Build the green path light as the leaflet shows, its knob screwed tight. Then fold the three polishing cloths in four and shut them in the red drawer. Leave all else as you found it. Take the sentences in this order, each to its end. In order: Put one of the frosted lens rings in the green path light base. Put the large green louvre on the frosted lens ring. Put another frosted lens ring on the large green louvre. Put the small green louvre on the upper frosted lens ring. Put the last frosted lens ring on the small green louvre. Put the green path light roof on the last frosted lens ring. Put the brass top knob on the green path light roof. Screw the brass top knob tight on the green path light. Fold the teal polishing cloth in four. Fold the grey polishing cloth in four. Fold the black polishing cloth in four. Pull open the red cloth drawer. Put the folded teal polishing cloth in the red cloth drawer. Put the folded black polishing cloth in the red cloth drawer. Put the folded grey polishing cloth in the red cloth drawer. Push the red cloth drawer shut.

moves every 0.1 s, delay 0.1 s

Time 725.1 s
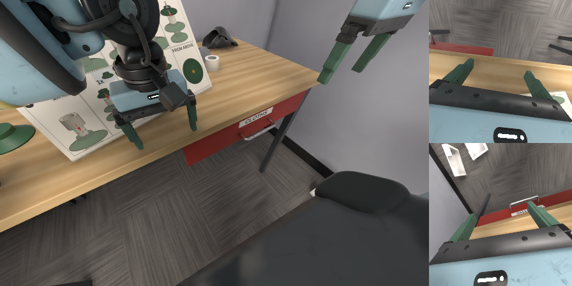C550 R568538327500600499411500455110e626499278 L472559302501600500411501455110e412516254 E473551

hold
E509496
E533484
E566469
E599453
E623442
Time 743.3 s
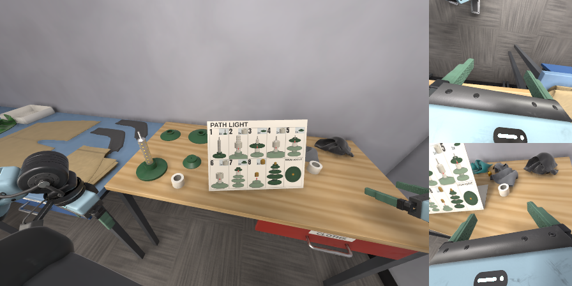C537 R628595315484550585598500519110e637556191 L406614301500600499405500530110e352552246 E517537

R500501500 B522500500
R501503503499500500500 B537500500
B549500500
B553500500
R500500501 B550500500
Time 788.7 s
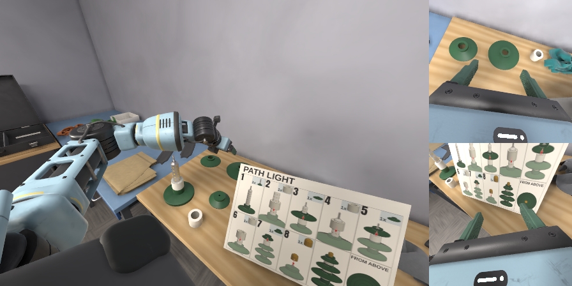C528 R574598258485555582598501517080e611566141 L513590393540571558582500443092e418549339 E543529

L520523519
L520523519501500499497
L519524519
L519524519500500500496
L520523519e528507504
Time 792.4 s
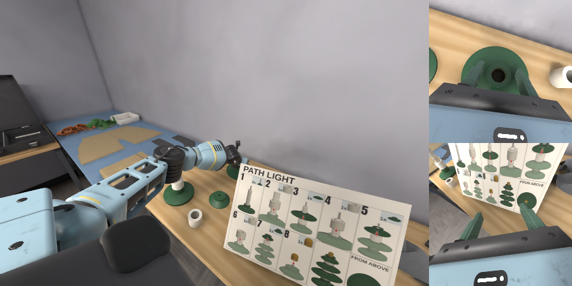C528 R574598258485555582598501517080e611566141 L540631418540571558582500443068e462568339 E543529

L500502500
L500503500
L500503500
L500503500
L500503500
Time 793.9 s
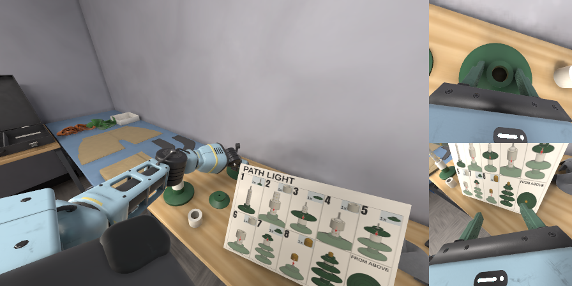C528 R574598258485555582598501517080e611566141 L540634418540571558582500443068e463570338 E543529

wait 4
L500499500
L500498500501500500493
hold
L500500500500500500493
L500500500500500500493
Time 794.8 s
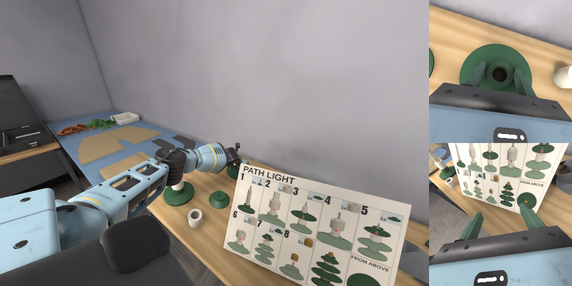C528 R574598258485555582598501517080e611566141 L540634418540570559582501443060e463570338 E543529

hold
L500500500500500500493
hold
hold
L500500500500500500504
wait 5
L499495499
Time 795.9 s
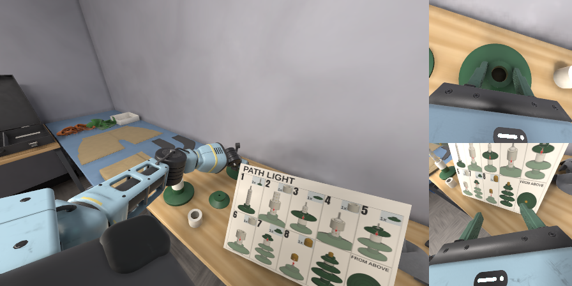C528 R574598258485555582598501517080e611566141 L540634418540570559582501443055e463570338 E543529

L499491498
L499487499
L498487499
L498486499
L499488498
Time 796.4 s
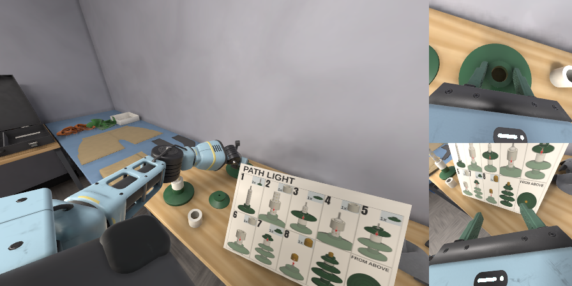C528 R574598258485555582598501517080e611566141 L539629418540570559582501443055e459567340 E543529

L499493499
hold
hold
hold
hold
L495485496
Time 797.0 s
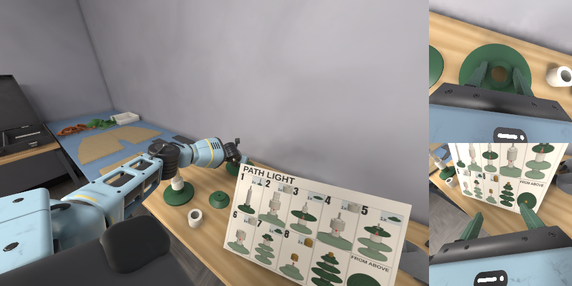C528 R574598258485555582598501517080e611566141 L539626417540570559582501443055e458566340 E543529

L490472492
L487465492
L487467491
L488467491499501500500
L488468492
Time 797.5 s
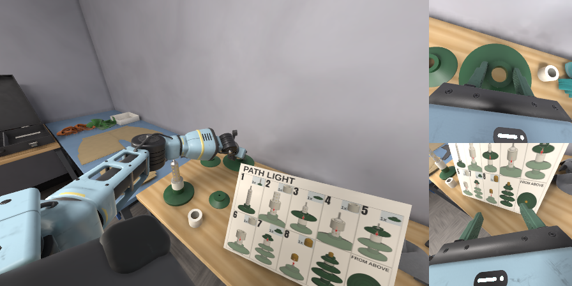C528 R574598258485555582598501517080e611566141 L533610413540571558582500443055e445558342 E543529

L488467492e481483501
L487468491e481483500
L484471489
L480475487
L478478486
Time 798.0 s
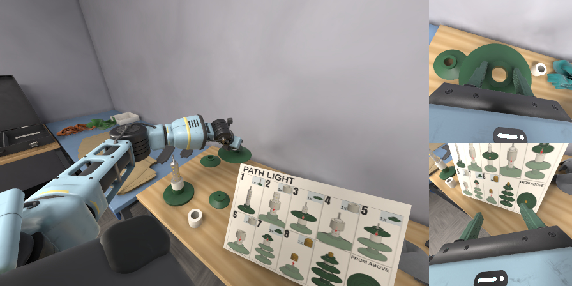C528 R574598258485555582598501517080e611566141 L524594408540571558582500443055e433550342 E543529

L478477487
L478477486
L478477486
L478477486
L478477487
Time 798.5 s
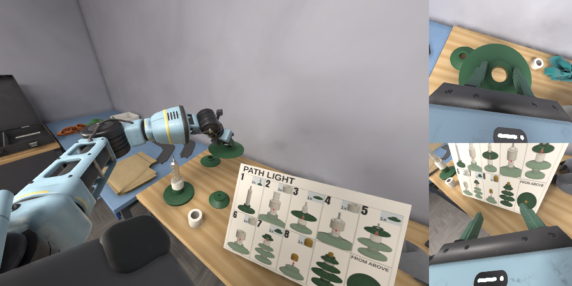C528 R574598258485555582598501517080e611566141 L512581400540571558582500443055e419547339 E543529

L478477487
L478478487
L475484487500498500500
L472492488500497500500
L471495489500497500500
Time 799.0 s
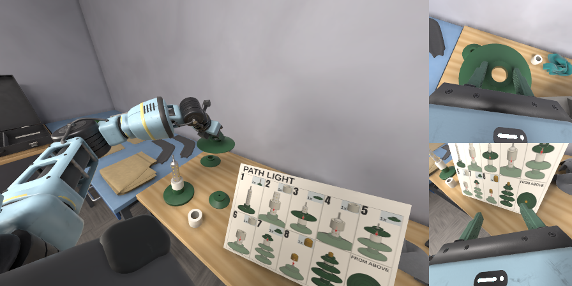C528 R574598258485555582598501517080e611566141 L499572393539571559583500445055e406546334 E543529

L470495489500497500500
L470496489500497500500
L470496489500497500500
L470495489500497500500
L471496489500497500500
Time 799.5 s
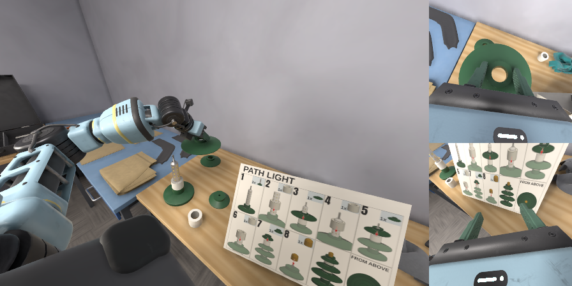C528 R574598258485555582598501517080e611566141 L482570387536571561586500450055e393548325 E543529

L473499488
L476501487500499500500
L477502486
L477503486e481507481
L476503486e482508481
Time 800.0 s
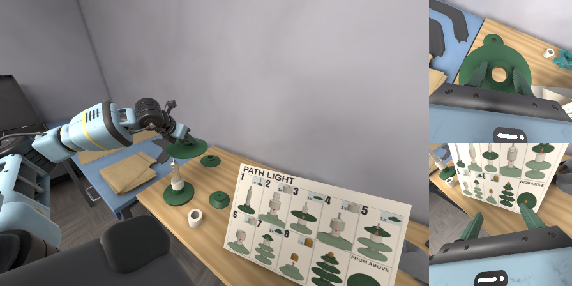C528 R574598258485555582598501517080e611566141 L468570380534571562587500452055e381550314 E543529

L476502486e483509479
L477501486
L479504487
L487501492
hold
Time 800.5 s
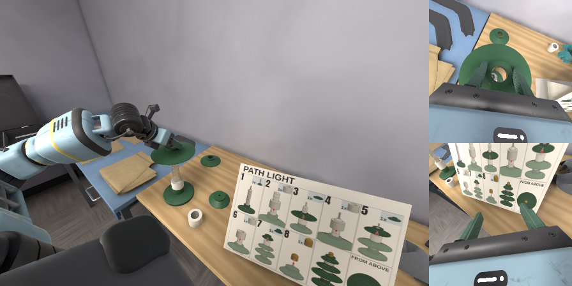C528 R574598258485555582598501517080e611566141 L457571374534570562587500452055e373554304 E543529

hold
hold
hold
hold
L499504502
L498508505
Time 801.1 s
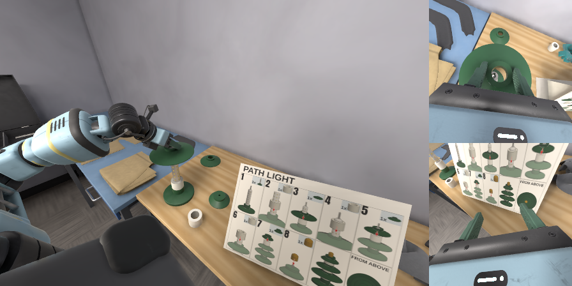C528 R574598258485555582598501517080e611566141 L457572374534571562587500451055e373554304 E543529

L497509507
L497509506500499500500
L498511503
L500512500
L500512500
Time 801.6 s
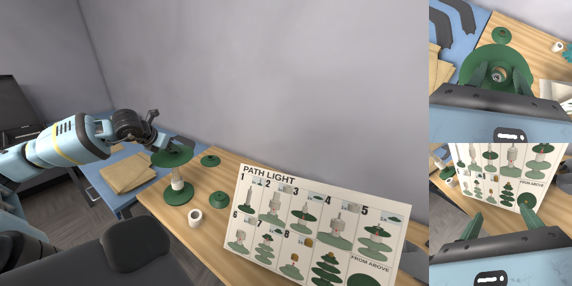C528 R574598258485555582598501517080e611566141 L456578377534571562588500452055e373554303 E543529

L500512500
L500512499
L500512499
L500512499
L500511500
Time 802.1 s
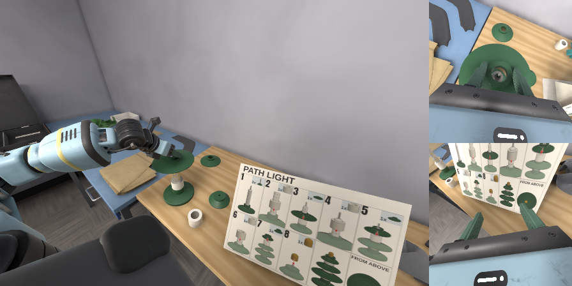C528 R574598258485555582598501517080e611566141 L456585377534571562588500452055e372553302 E543529

L500507500
hold
L500499499
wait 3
L500500500
L501501500500501500500
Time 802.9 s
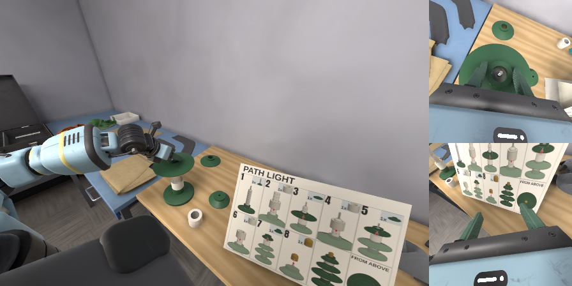C528 R574598258485555582598501517080e611566141 L456587377534571562588500452055e372553302 E543529

L501502500
L500503500
L500505500e499505500
L500505500e501503500
L500504500e500501500
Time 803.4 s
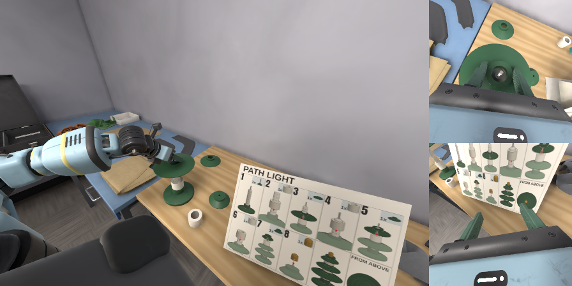C528 R574598258485555582598501517080e611566141 L456590377534571562587500451055e372554302 E543529

L500505499
L500505499
L500505500
L500505500
L500505500
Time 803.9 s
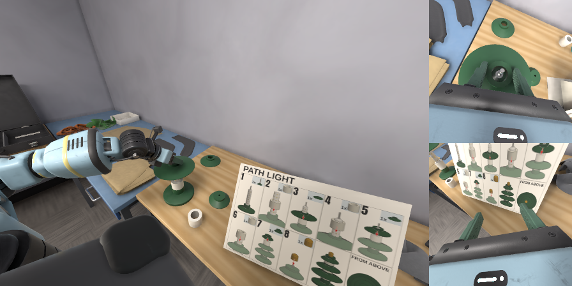C528 R574598258485555582598501517080e611566141 L456592377534571562587500451055e372554301 E543529

L500505500
L500505500
L500505500
L500504500
L500504500
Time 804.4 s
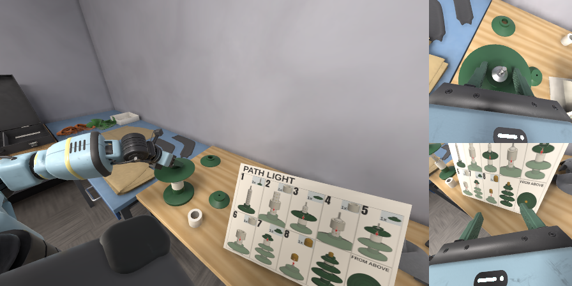C528 R574598258485555582598501517080e611566141 L456595377534571562587500451055e372554301 E543529

L500505500
L500505500
L500505500
L500505499
L500505499
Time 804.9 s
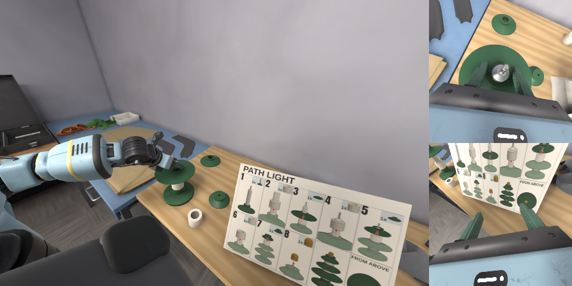C528 R574598258485555582598501517080e611566141 L456598377534571562587500451055e372554302 E543529

L500505500
L500505500
L500505500
L500505500
L500504500
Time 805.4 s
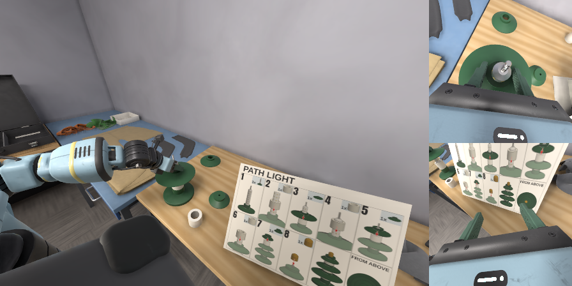C528 R574598258485555582598501517080e611566141 L456601377534571562587500451055e372554302 E543529

L500504499
L500505499
L500505500
L500505500
L500505500
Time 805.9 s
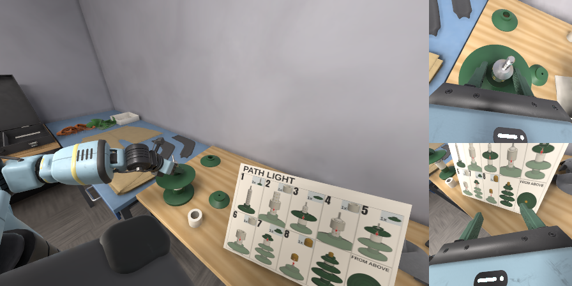C528 R574598258485555582598501517080e611566141 L456604377534571562587500451055e372554302 E543529

L500505500
L500505500
L500505500
L500504499
L500504499
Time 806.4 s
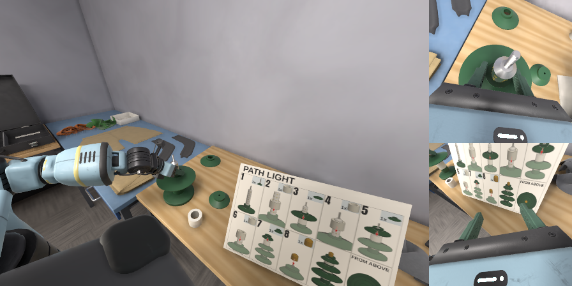C528 R574598258485555582598501517080e611566141 L456607377534571562587500451055e373554303 E543529

L500505500
L500505500
L500505500
L500505500500500500504
L500504500
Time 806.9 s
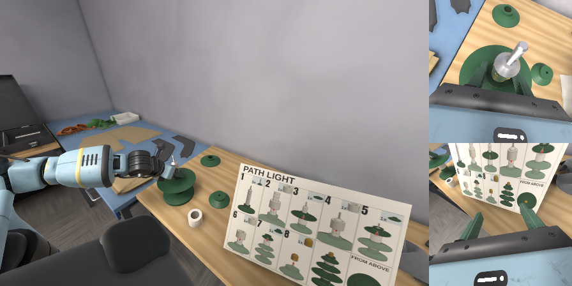C528 R574598258485555582598501517080e611566141 L456610377534571562587500451054e373554303 E543529

L500504499
L500503499
L500502500
L500502500
L500502500
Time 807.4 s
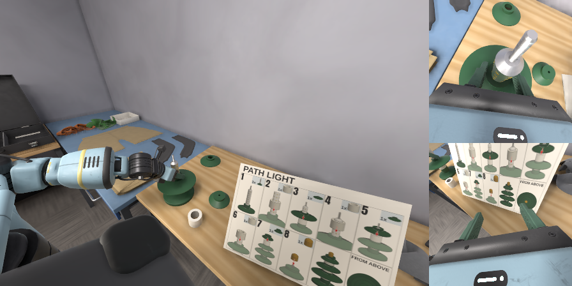C528 R574598258485555582598501517080e611566141 L456612377534571562587500451054e373554304 E543529

L500502500
L500502500
L500502500
L500502500
L500502500
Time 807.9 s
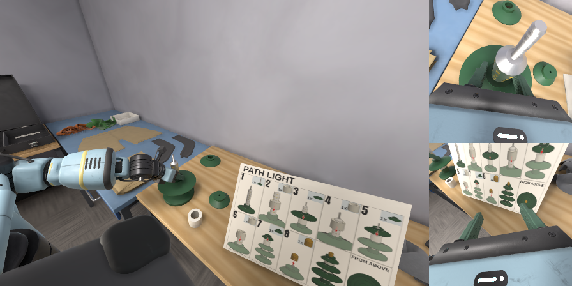C528 R574598258485555582598501517080e611566141 L456614377534571562587500451054e374554304 E543529

L500502500
L500502499
L500499500
L500499500
hold
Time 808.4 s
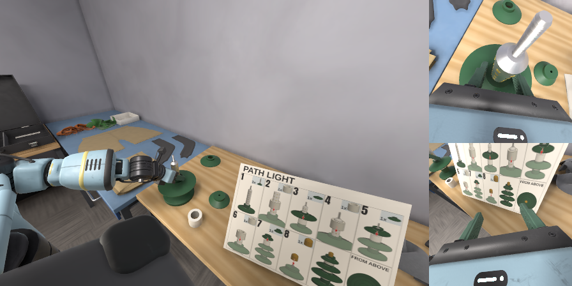C528 R574598258485555582598501517080e611566141 L456614377534571562587500451054e374554304 E543529

hold
hold
hold
L501500500500500500521
hold
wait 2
